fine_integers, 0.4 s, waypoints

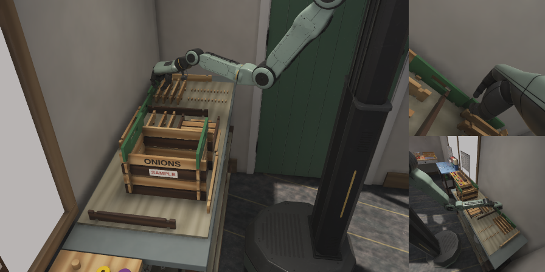R 765 -241 134, 31 -20 -93, 94 -5 32, 6, tips 19 38 149, 21 74 150, 8 53 90, -13 48 80. Base. Camera 346 1273 948, 10 -81 -58, -99 -12 -1
76543,-24134,13376,20458,18759,1323,597,1940,3826,14852,2139,7387,15032,822,5279,8975,-1346,4812,7953,0,0,0

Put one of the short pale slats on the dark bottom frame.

68640,-37821,8305,19641,17731,-1792,575,1951,3810,14853,2133,7381,15032,821,5253,8910,-1344,4812,7962,3,0,0
